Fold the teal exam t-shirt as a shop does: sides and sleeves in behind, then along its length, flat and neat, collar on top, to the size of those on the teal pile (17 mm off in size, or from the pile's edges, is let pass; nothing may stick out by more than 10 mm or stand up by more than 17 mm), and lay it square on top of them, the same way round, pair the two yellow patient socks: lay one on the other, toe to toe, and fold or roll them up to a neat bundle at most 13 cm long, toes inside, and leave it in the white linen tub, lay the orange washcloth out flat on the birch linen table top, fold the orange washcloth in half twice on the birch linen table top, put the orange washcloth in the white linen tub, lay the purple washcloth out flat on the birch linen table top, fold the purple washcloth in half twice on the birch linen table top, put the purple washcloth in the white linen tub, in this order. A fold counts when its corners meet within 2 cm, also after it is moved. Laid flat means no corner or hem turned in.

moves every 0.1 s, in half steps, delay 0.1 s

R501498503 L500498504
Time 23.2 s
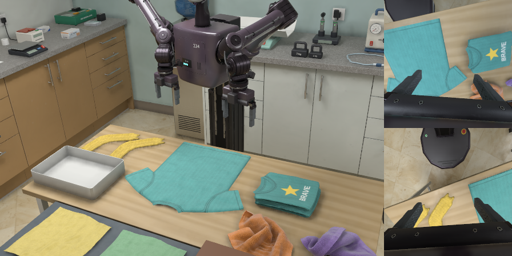C528 R461699688500600500573500432110e430584745 L533681594500600500573500432110e581598652

R501494503 L500494504
R498482504e501484498 L501482503e497484497
R498468504e500468496 L499464502e497466497
R500456504e499458497 L500452504e495456498
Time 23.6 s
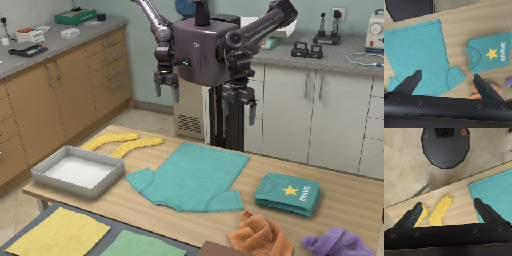C528 R461696688500600500573500432110e430583745 L533678594500600500573500432110e580596652

R500446504e500456504 L500446504e494454499
R499450502e501458503 L501452503e495458498
R499460502e500462496 L499460502e497462497
R501462503e501462494 L499460502e497462497
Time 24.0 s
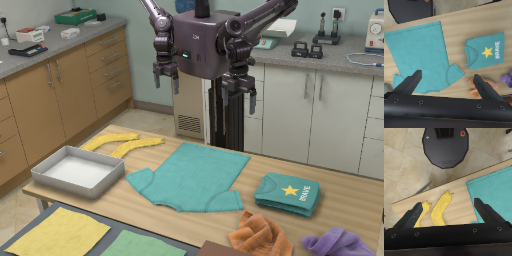C528 R461685688500600500573500432110e430573746 L533667594500600500573500432110e580586653

R501460503e502460496 L499458502e497460497
R500462504e500462496 L500460504e497460497
R500462504e500462496 L499462506e497460497
R500470504e500464489 L500468504e499464493
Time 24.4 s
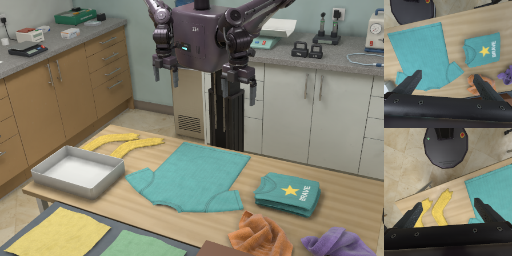C528 R461677688500600500573500432110e430565746 L533659594500600500573500432110e580578653

R499484502e501476487 L501482503e499478493
R499496502
hold
hold
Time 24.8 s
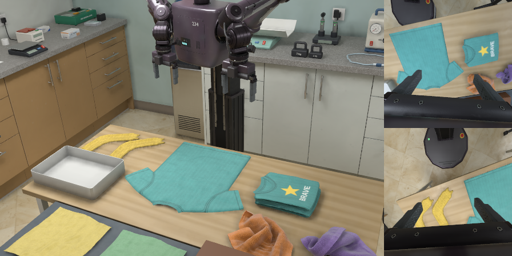C528 R461674688500600500573500432110e430559744 L533656594500600500573500432110e580573652

hold
hold
B501504503
B505513511
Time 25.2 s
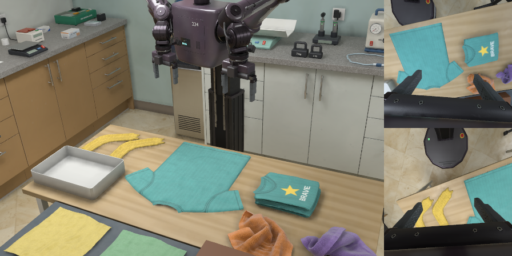C528 R461674688500600500573500432110e430560745 L533656594500600500573500432110e580573652

B509524521
B513534530
B516542536
B517547541
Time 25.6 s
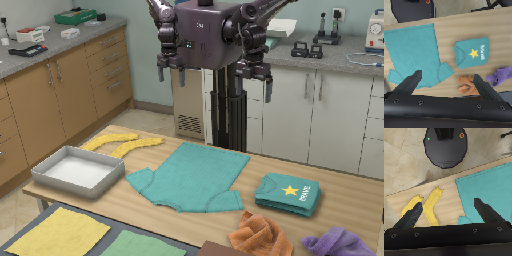C528 R470674674500600500578500437110e434560731 L549655585501600500578500437110e590573647

B517550543
B517549542
B516545539
B514538534
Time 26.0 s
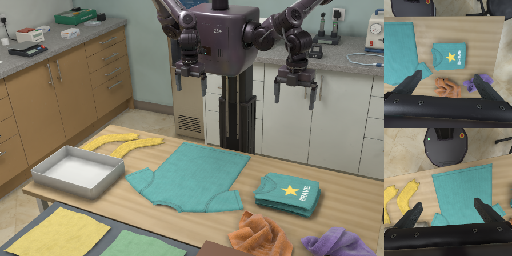C528 R492674647500600500585500448110e448560701 L582656570500600501586500448110e613573638

B511530527
B507520518
B503509508
hold
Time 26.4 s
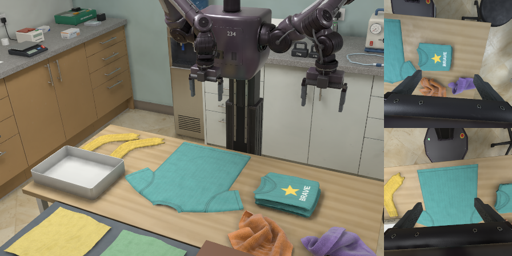C528 R505674635500600501589501454110e458559683 L600656564500600501589500455110e629573634

hold
hold
hold
hold
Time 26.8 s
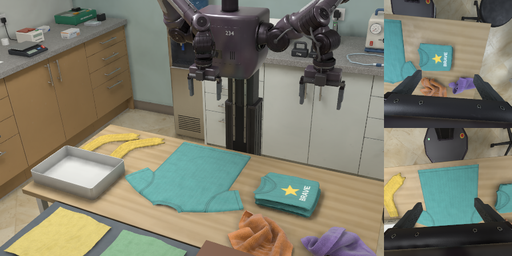C528 R503674637500600500589500454110e458559682 L598655566500600500589500454110e629573634

L504502500
hold
hold
hold
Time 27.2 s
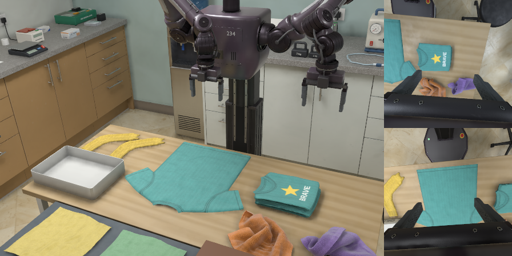C528 R505674635500600500589500454110e459560682 L600656565500600501589500455110e629573634

hold
L502500501
L509502500499496502500
L515504500498492504500
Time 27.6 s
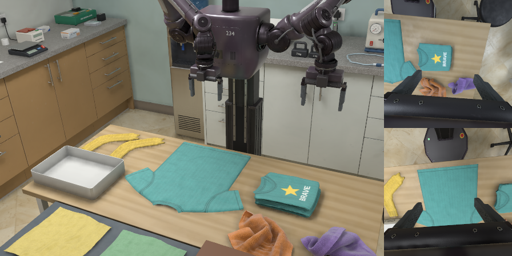C528 R504674636500600500589500454110e459560682 L599656565500600500589500455110e629573634

L520506498498488505500
L528512497497482507500
L532518497496478509500e535536504
L537526496495476511500e540546504
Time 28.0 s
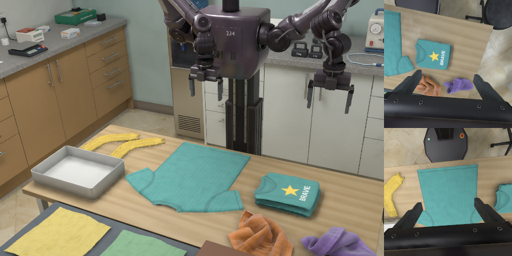C528 R504674636500600500589500454110e459560682 L605658564495600498594504465110e634576635

L537534496497474512500e540552504
L532544497501472513500e539560500
L525556498503472514500e537568494
L514566497503474514500e533576490
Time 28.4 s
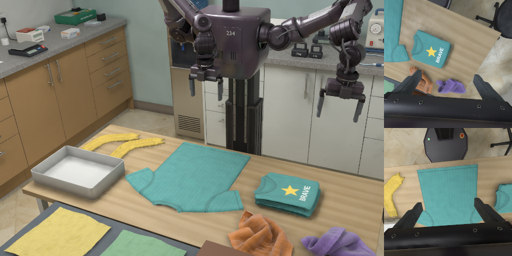C528 R505674636500600500589500454110e459559682 L613667562486599496598514485110e643588637

L501576498505476513500e528584486
L483584499509478515500e519590476
L461590498511484514500e509594465
L441590496511490514500e496596455
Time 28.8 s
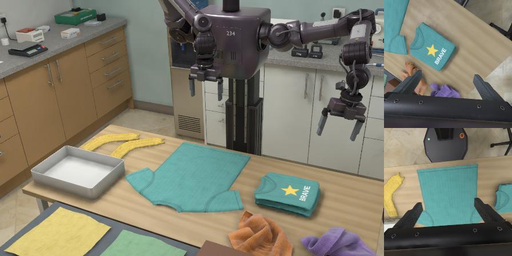C528 R505674636500600500589500454110e459560682 L611685561475597498597525504110e649606634

L421588496512496512500
L403582497511504509500
L392574498510512507500e457574433
L383564499507518505500e445558430
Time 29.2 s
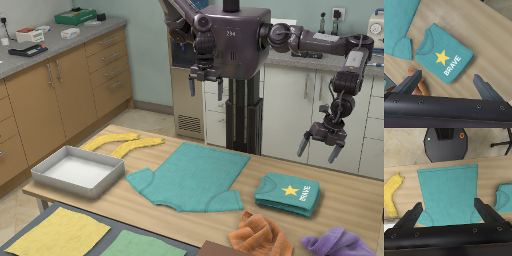C528 R504674635500600500589500454110e459560682 L593705560467594507594533507110e646626623

L370554498504524502500e431552424
L374546504503526497500e424544430
L384532502500526496500e421524435
L391520500496526494500e416514437
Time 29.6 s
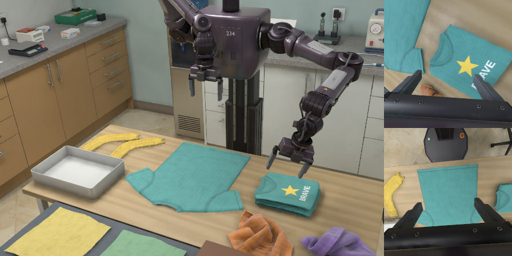C528 R504674635500600500589500454110e459560682 L566716559469594516594533491110e632637608

L402510499493526491500e416504444
L412504497490526487500e413494449
L423498492489526486500e414486456
L432492492487524485500e421480466
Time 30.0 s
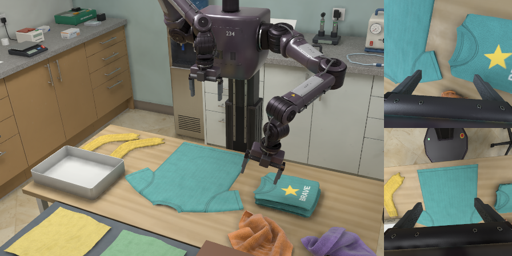C528 R504674636500600500589500454110e459560682 L545719558480597516593524471110e614637596

L443488490486522487500e426478470
L454484486486518487500e433476477
L463482486486516487500e438474482
L468482488485514489500e447478486
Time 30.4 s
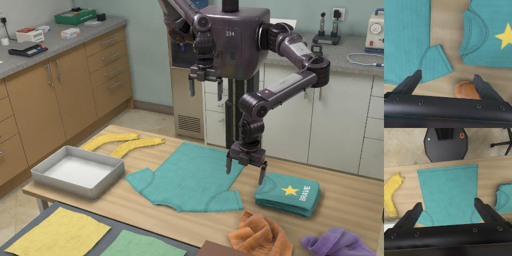C528 R504674636500600500589500454110e459560682 L533717555492599509588511454110e599632590

L474484489489510491500e456482492
L482488492492508494500e467486495
L487490494493506495500
hold
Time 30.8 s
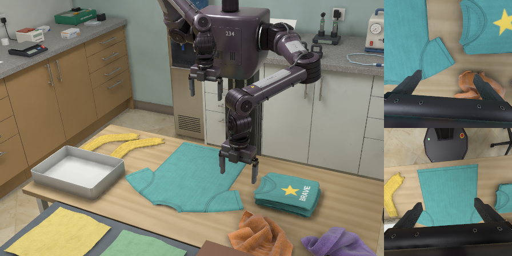C528 R504674636500600500589500454110e459559682 L528714552499600501585502447110e590628588

L499496502498500499500
hold
L498498504
hold
hold
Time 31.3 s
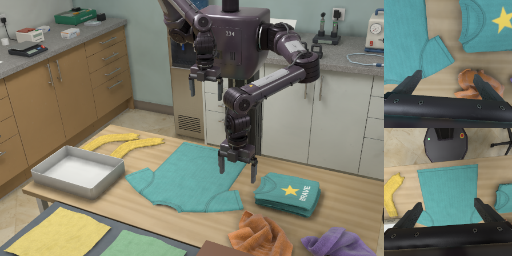C528 R505674636500600500589500454110e459560682 L528713551500600500585500447110e589627588

hold
L499498506
L499496506
hold
hold
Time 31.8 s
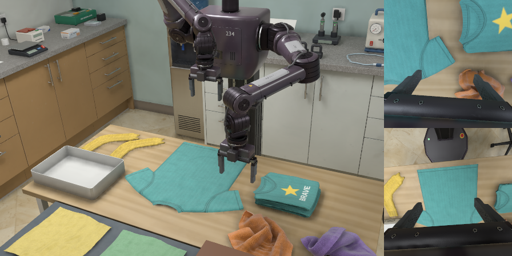C528 R504674636500600500589500454110e459560682 L528713552500600500585500447110e589627588

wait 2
R499500502500502500500
R502504501500508500500
R503506497500514500500
R505510493498520499500
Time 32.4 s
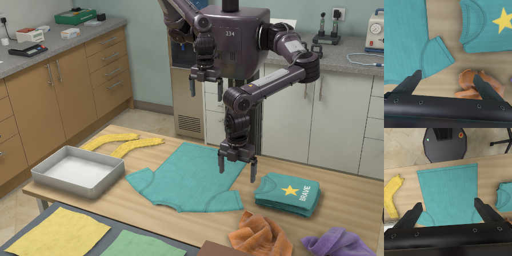C528 R505674635500600500587500451110e459560681 L528713552500600500585500447110e589627588

R506514492498526499500
R507516490500532500500
R507520488500538500500
R510524487497544501500
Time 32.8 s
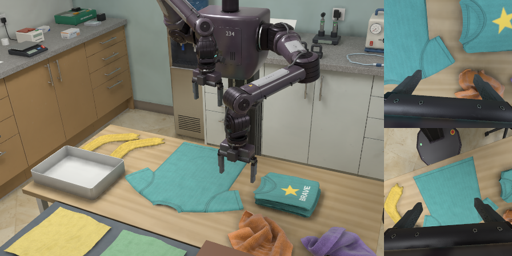C528 R506678632500600500574500433110e460562677 L528713552500600500585500447110e589627588

R513526486497548501500e499530458
R515530487498552499500e496536455
R517534486498558499500e500538454
R519536486498562499500e505540454
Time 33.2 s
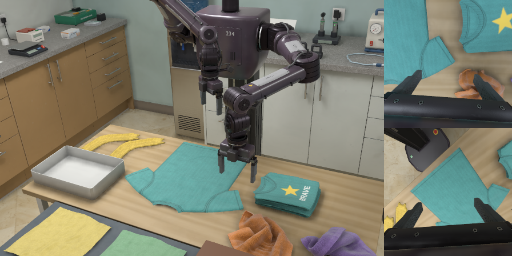C528 R509685629500600499543500410110e460568668 L528713552500600500585500447110e589627588

R521538487498564499500e505544454
R524540489496568498500e505548454
R526542492498570499500e507552455
R527542494498570499500e509556458
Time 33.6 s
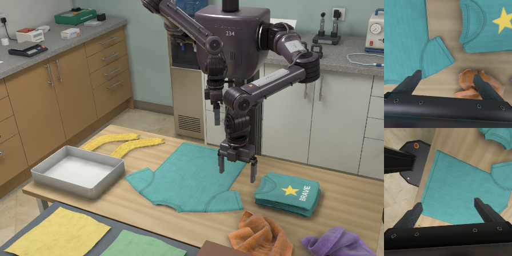C528 R514693625499600498494498400110e461578658 L528713552500600500585500447110e589627588

R530542496498572499500e511558461
R531542498499574497500e512560462
R531544503499574497500e515560465
R534542506498572499500e514562469
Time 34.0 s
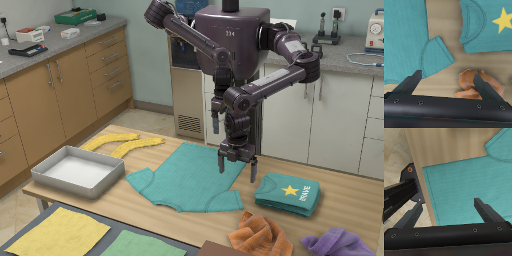C528 R521703624500600498442498419110e463590649 L528713552500600500585500447110e589627588

R535540509498570499500
R535538509499568497500
R535536511499566497500
R533532514501564498500e516562483
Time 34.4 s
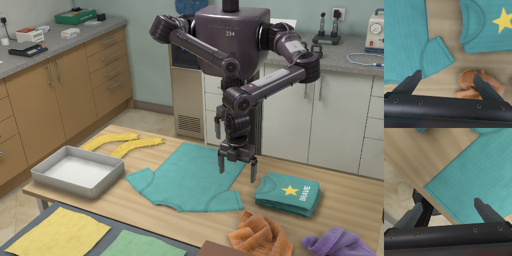C528 R529713625500600498409499460110e467603643 L528713552500600500585500447110e589627588

R532528516501560498500
R530526515501556498500
R529524515500552500500
R526520516500546500500e518542495
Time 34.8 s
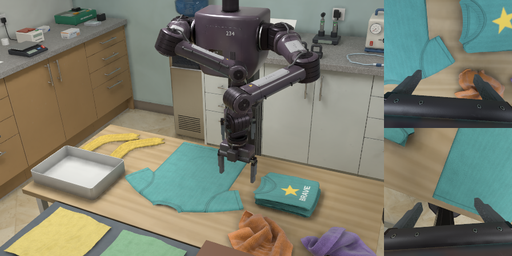C528 R536719628500600499400500504110e471615640 L528713552500600500585500447110e589627588

R523518517500542500500e514544497
R520516515500538500500
R518512514501530498500
R515508511501524498500
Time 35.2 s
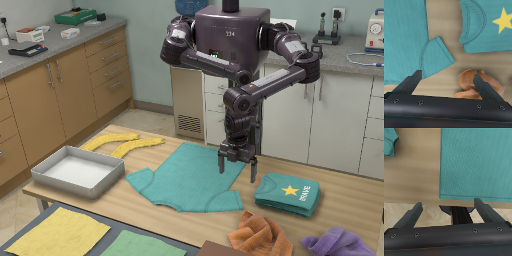C528 R542723630500600500406500534110e475624639 L528713552500600500585500447110e589627588

R511506509500518500500
R508502508500512500500
R502500505500506500500
hold
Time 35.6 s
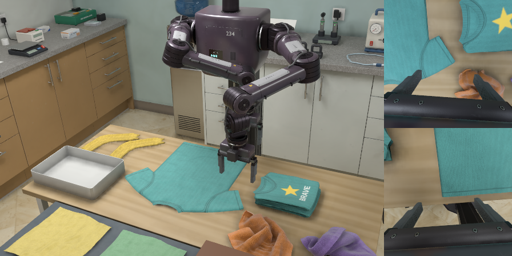C528 R544724632500600500411500546110e477627639 L528713552500600500585500447110e589627588

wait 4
R500498504
hold
hold
R498510504500500500460 L500516504500500500460e490502498
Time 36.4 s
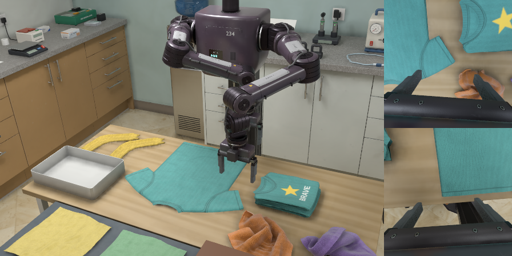C528 R544724632500600500411500546110e477627639 L528713552500600500585500447110e589627588

R498522504500500500460 L498536504500500500460e484502497
R498530504498500499460 L499548502500500500460e479500497
R501534503 L499554502e480504500
R501538503e505528502 L499560502
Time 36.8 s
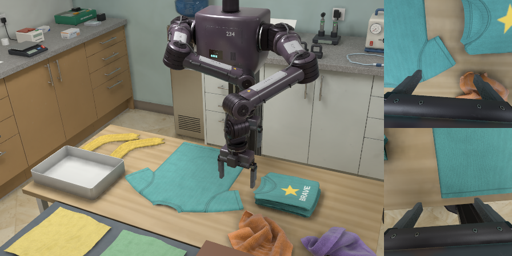C528 R544729632500600500411500546110e478629639 L528720552500600501585500447110e587627588

R501540503500502500460e502546505 L501564503498500499460
R498540504500502500460e497550507 L501562503498500499460
R498536504500500500460e496546509 L498558504500500500466
R498530504500500500472e496540509 L499550502
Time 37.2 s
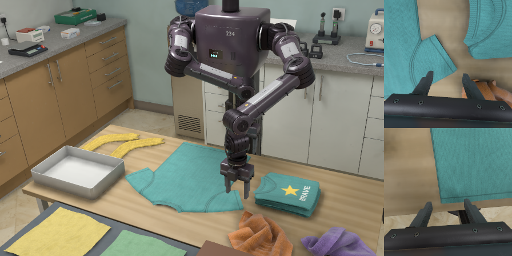C528 R544738632500600500411500546060e478637640 L528734552500600500585500447054e584633588

R499524502e499530508 L499540502
R499514502 L500522504
L500504504
hold
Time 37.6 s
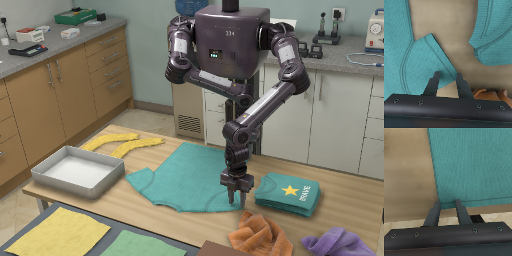C528 R544743632500600500411500546032e478644642 L528743551500600501585500447035e580637589

hold
hold
R498500504 L499500502
R498504504 L499502502
R499504502
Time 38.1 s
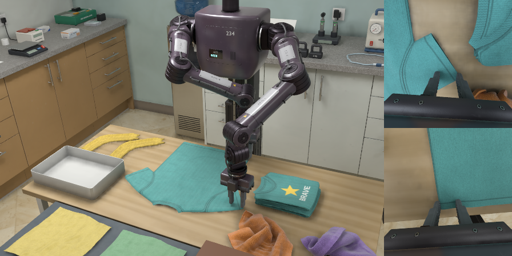C528 R544743632500600500411500546032e478644642 L528744551500600500585500447035e581637589

R501504503 L500500504
R500504504
R499504502 L501500503
R499504502 L499500502
